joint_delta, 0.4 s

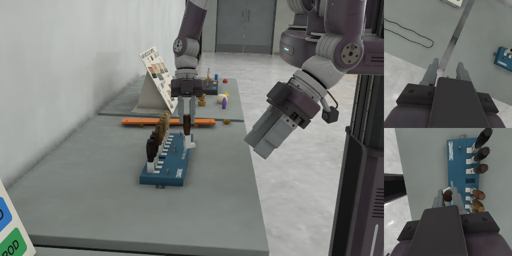R joints -21 63 8 95 -118 -22 43, 423 31 141, -7 33 -94, 99 14 -2, 22. L joints 78 33 33 117 -60 -40 -4, 252 483 230, 60 15 -78, 26 -97 1, 46. Torso joints 890. Base. Camera 327 1191 474, 7 -95 -29, -100 -8 3

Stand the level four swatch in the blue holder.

R494556432441451517738490 B500500500
